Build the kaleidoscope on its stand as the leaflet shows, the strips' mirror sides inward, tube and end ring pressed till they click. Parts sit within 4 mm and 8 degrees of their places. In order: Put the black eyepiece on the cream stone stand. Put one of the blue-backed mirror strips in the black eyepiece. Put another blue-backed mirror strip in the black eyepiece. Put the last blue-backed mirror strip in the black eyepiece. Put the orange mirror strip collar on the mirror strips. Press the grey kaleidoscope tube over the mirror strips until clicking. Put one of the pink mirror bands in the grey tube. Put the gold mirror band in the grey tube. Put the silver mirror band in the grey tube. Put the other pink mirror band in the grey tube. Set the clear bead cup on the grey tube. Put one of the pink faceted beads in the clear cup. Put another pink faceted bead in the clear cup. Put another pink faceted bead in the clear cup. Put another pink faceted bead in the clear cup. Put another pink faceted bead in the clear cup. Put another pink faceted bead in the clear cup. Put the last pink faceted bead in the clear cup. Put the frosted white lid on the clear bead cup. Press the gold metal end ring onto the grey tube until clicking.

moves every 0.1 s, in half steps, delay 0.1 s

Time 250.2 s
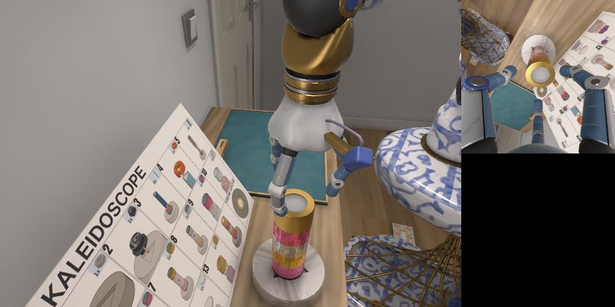C538 R522575330500600500401500513079t500452647i541524647m459524647e591510374

R572480542
R563494537
R549500530
R531500519
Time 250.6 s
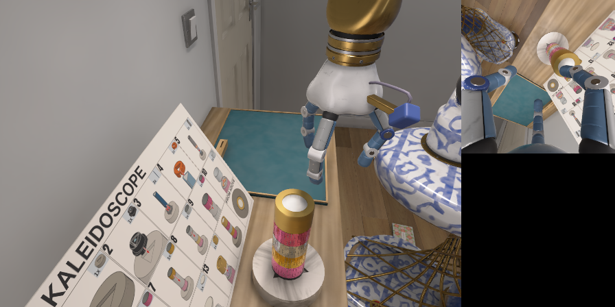C538 R536570338499600500401499513079t500452647i541524647m459524647e605500382

R514500509
hold
hold
hold
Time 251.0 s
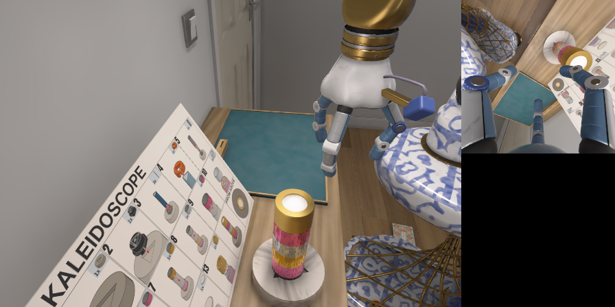C538 R540570341499600500401499513079t500452647i541524647m459524647e609498384

hold
hold
hold
hold
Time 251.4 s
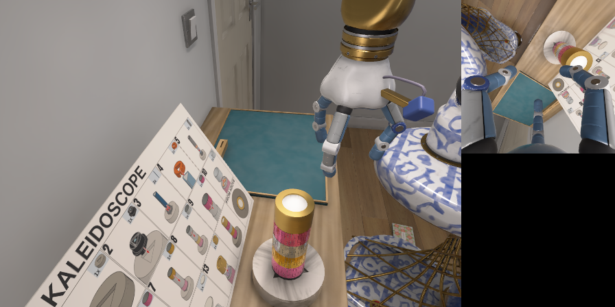C538 R540570341500600500401500513079t500452647i541524647m459524647e609498384

hold
hold
hold
hold
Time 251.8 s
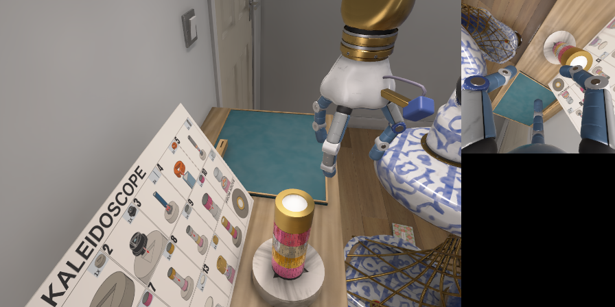C538 R540570341500600500401500513079t500452647i541524647m459524647e609498384

done
